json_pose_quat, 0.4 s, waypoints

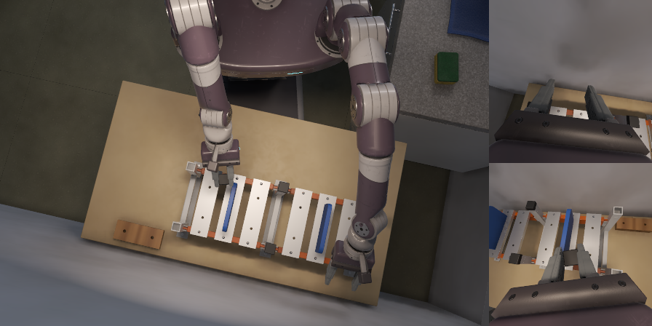R 440 -135 256, 64 3 -77, 3 -100 -1, 28. L 714 161 270, 67 -18 -72, -26 -97 0, 59. Base. Camera 560 -82 1522, -13 0 -99, 4 100 0
{"right": {"position": [0.440, -0.135, 0.256], "rotation": [0.011, -0.940, -0.012, -0.341], "gripper": 0.028}, "left": {"position": [0.714, 0.161, 0.270], "rotation": [0.051, 0.920, -0.121, 0.369], "gripper": 0.059}, "base": [0.000, 0.000, 0.000]}

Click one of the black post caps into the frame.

{"right": {"position": [0.535, -0.245, 0.240], "rotation": [-0.030, -0.935, 0.091, -0.342], "gripper": 0.018}, "left": {"rotation": [0.052, 0.920, -0.121, 0.369]}}
